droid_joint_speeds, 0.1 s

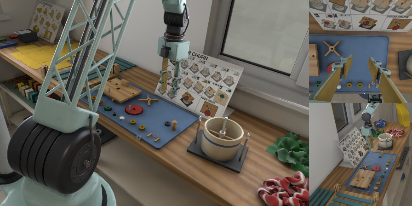R joints -17 35 109 -1 37 25, 713 204 153, -1 -2 -100, -12 -99 2, 54. Torso joints 167. Base. Camera -148 -395 716, 67 53 -53, 65 -76 7

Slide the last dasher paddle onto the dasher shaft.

[-0.28, 0.21, -0.25, -0.03, 0.05, 0.08, 0.69, 0.000, 0.000, 0.000, 0.00]
